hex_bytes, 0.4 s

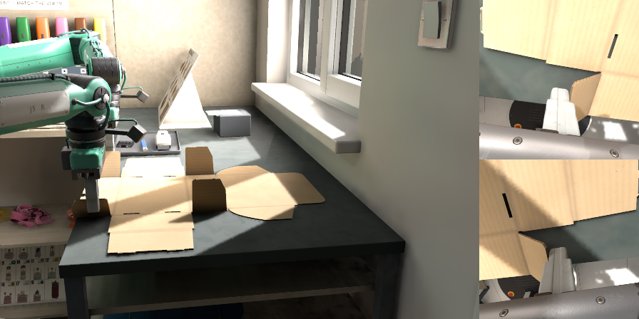R -270 340 826, -1 100 6, 18 6 -98, 0. L -332 340 1182, 1 100 -6, 18 -6 -98, 0. Base. Camera 394, 0 29 96, 100 -1 0

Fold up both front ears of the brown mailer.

8066757B390A7F4802FFF7FD9967B570D7F77FFFFF800800800
